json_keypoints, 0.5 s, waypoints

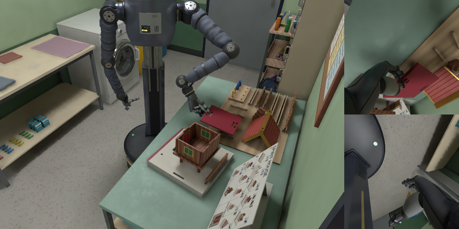R -157 -172 558, -63 68 -39, -27 -65 -71, 96, tips 15 -12 123, 21 106 124, 4 106 125, -13 107 122, -28 104 102. L 449 316 919, 64 75 -15, 10 12 99, 2, tips 16 -48 122, 23 -66 124, 6 -64 124, -10 -43 55, -22 -42 50. Base. Camera 1608 60 1821, -78 4 -62, 4 100 1
{"right": {"points": [-81.4, -252.8, 604.1, -141.3, -133.8, 599.0, -172.2, -209.5, 516.7], "thumb": [15.0, -12.0, 123.1], "index": [21.1, 105.7, 124.2], "middle": [4.0, 106.3, 125.3], "ring": [-12.5, 106.7, 121.6], "little": [-28.2, 104.4, 102.2]}, "left": {"points": [372.1, 226.3, 937.5, 450.6, 317.4, 930.0, 448.4, 314.8, 908.2], "thumb": [15.9, -47.6, 121.7], "index": [23.0, -65.6, 124.5], "middle": [6.1, -63.6, 124.1], "ring": [-10.2, -42.7, 55.4], "little": [-22.1, -41.9, 50.4]}, "base": [0.0, 0.0, 0.000]}

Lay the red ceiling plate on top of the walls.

{"right": {"points": [-81.5, -252.8, 604.1, -141.3, -133.8, 598.9, -172.2, -209.4, 516.6]}, "left": {"points": [485.4, 149.2, 1062.0, 571.1, 233.8, 1061.7, 569.4, 233.0, 1041.8], "thumb": [16.9, -67.5, 110.7], "index": [21.8, -54.2, 121.2], "middle": [5.3, -52.6, 119.1], "ring": [-10.5, -42.1, 55.7], "little": [-21.5, -41.5, 50.9]}}
